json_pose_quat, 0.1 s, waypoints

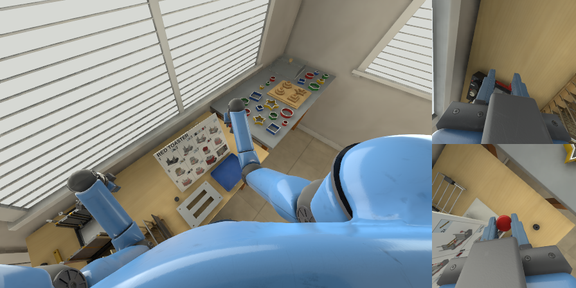R 651 -270 207, 34 -7 -94, -19 -98 0, 28. L 444 389 193, 27 13 -96, -72 -63 -28, 34. Base. Camera 99 -20 874, 54 -15 -83, -27 -96 0
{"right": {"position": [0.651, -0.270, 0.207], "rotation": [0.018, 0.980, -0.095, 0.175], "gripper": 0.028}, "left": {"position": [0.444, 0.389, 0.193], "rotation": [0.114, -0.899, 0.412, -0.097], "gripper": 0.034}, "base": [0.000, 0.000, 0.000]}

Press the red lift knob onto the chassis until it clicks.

{"right": {"position": [0.660, -0.207, 0.279], "rotation": [0.019, 0.979, -0.104, 0.177], "gripper": 0.000}, "left": {"position": [0.444, 0.390, 0.193], "rotation": [0.110, -0.898, 0.415, -0.096]}}
